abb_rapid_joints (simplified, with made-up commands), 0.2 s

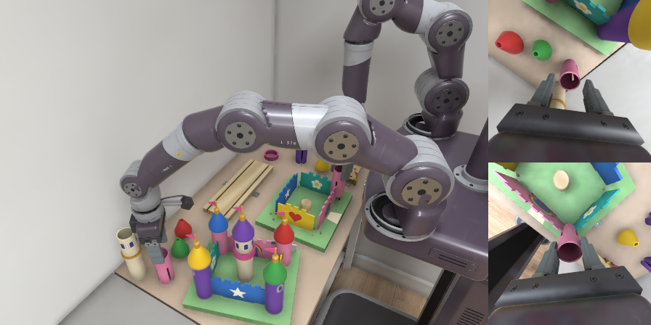R joints -21 13 42 128 0 -4 146, 258 -113 125, 1 0 -100, 82 -58 1, 42. L joints 22 61 15 55 0 50 13, 550 391 118, -1 0 -100, -58 81 0, 55. Torso joints 743. Base. Camera 62 745 784, 44 -68 -59, -85 -52 -3
T_ROB_R: MoveAbsJ [-20.8,13.4,42.3,127.6,0.3,-4.1,145.9], v10, fine, tool0;
T_ROB_R: g_MoveTo 41.8;
T_ROB_L: MoveAbsJ [22.4,60.5,14.5,55.3,-0.1,49.9,13.5], v10, fine, tool0;
T_ROB_L: g_MoveTo 55.1;
Set_torso [742.8];
Set_base [0.0,0.0,0.0];

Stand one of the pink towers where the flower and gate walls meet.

T_ROB_R: MoveAbsJ [-21.0,14.5,43.0,126.8,0.3,-5.0,146.1], v30, fine, tool0;
T_ROB_R: g_MoveTo 40.0;
Set_base [0.1,0.0,0.0];
